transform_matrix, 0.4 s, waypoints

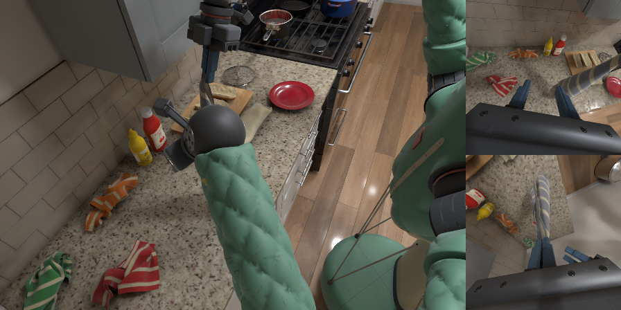R 693 161 955, 13 36 -92, -94 34 0, 2. L 690 338 896, 61 -33 -72, -46 -89 2, 49. Base. Camera 411 681 1366, 27 -58 -76, -94 -33 -8
right matrix: -0.317 -0.939 0.132 0.693 -0.868 0.344 0.359 0.161 -0.383 0.000 -0.924 0.955; gripper: 0.002
left matrix: 0.647 -0.459 0.608 0.690 -0.323 -0.888 -0.327 0.338 0.691 0.016 -0.723 0.896; gripper: 0.049
base: 0.000 0.000 0.000

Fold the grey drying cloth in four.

right matrix: -0.321 -0.939 0.124 0.696 -0.875 0.344 0.341 0.170 -0.362 0.001 -0.932 0.965; gripper: 0.000
left matrix: 0.514 -0.582 0.630 0.675 -0.335 -0.812 -0.478 0.337 0.789 0.035 -0.613 0.857
